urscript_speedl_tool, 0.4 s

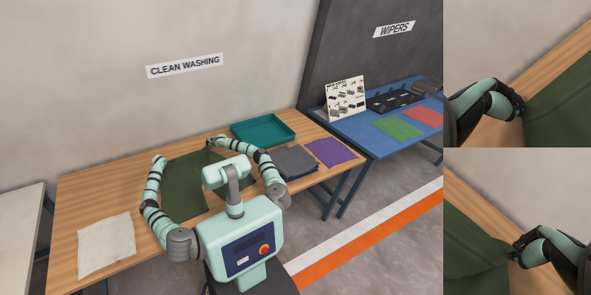R -113 1031 1201, -24 96 16, -41 -25 88, 0, tips 13 40 101, 19 47 105, 3 47 103. L -408 1032 1048, 1 96 29, 48 25 -84, 0, tips 11 -39 102, 18 -45 105, 3 -46 104. Base. Camera 1064, -1 65 76, 100 2 0

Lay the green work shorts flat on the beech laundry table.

speedl(in_tool([-0.002, 0.017, 0.014, 0.02, -0.01, 0.00]), a=5) # right
rq_move(227) # right
set_thumb([-0.010, -0.083, 0.040]) # right
set_index([0.002, 0.055, 0.024]) # right
set_middle([0.000, 0.026, 0.012]) # right
speedl(in_tool([-0.002, -0.017, 0.014, -0.03, -0.01, 0.02]), a=5) # left
rq_move(235) # left
set_thumb([-0.012, 0.086, 0.043]) # left
set_index([0.004, -0.061, 0.028]) # left
set_middle([0.000, -0.034, 0.016]) # left
set_base([0.000, 0.000, 0.000])
